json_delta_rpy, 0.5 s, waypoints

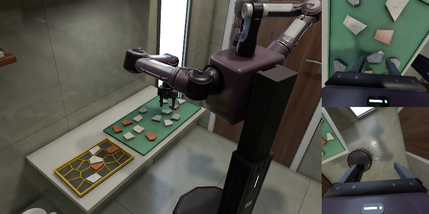R 355 -367 312, 0 0 -100, 0 -100 0, 110. L 434 92 53, -1 0 -100, -85 -52 1, 62. Base. Camera -572 862 908, 67 -48 -56, -56 -82 3

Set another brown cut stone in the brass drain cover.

{"right": {"position": {"x": 0.0, "y": -0.1, "z": 0.7}, "rotation": {"roll": 0.0, "pitch": -0.1, "yaw": 0.0}}, "left": {"position": {"x": 17.5, "y": -59.8, "z": -6.5}, "rotation": {"roll": 0.1, "pitch": -0.6, "yaw": -5.6}}, "base": {"forward": -0.3, "left": 0.3, "turn_left": 0.0}}
